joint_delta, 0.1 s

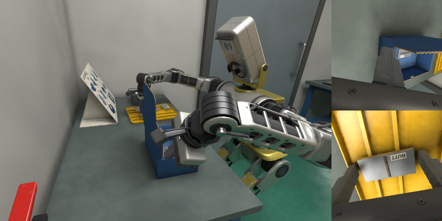R joints 98 53 -90 93 -85 96 -146, 475 -276 823, 0 0 -100, 12 -99 0, 92. L joints 114 57 -94 66 128 -89 9, 527 319 979, 21 -58 -79, -16 -81 56, 0. Torso joints 219. Base. Camera 661 690 1269, -29 -87 -39, -95 30 3

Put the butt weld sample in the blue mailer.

R500500500500500500500484 B500500500
